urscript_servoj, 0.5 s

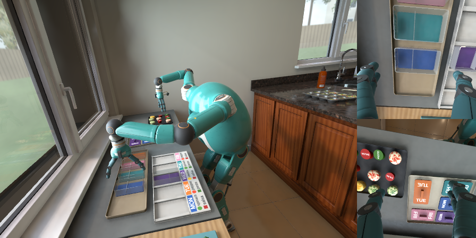R joints 102 143 -82 132 110 -83 -78, 248 -478 185, 0 0 -100, 0 100 0, 126, tips 0 -75 146, 12 74 147, -12 74 147. L joints 96 51 -56 68 -99 98 -155, 623 226 108, -1 -1 -100, -98 18 1, 126, tips 0 84 141, 12 -82 142, -12 -82 142. Torso joints 410. Base. Camera 582 982 604, -29 -89 -34, -93 34 -9
servoj([1.7872, 2.4872, -1.4239, 2.2986, 1.9205, -1.4483, -1.3634]) # right
rq_move(0) # right
set_thumb([0.000, -0.075, 0.146]) # right
set_index([0.012, 0.074, 0.147]) # right
set_middle([-0.012, 0.074, 0.147]) # right
servoj([1.6725, 0.8961, -0.9721, 1.1797, -1.7198, 1.7095, -2.7030]) # left
rq_move(0) # left
set_thumb([0.000, 0.084, 0.141]) # left
set_index([0.012, -0.082, 0.142]) # left
set_middle([-0.012, -0.082, 0.142]) # left
set_torso([0.410])
set_base([0.000, 0.000, 0.0000])

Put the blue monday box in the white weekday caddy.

servoj([1.6546, 0.8929, -0.9778, 1.1832, -1.7289, 1.6877, -2.7017]) # left
set_thumb([0.000, 0.083, 0.141]) # left
set_index([0.012, -0.083, 0.142]) # left
set_middle([-0.012, -0.083, 0.142]) # left
set_base([0.000, 0.000, -0.0002])
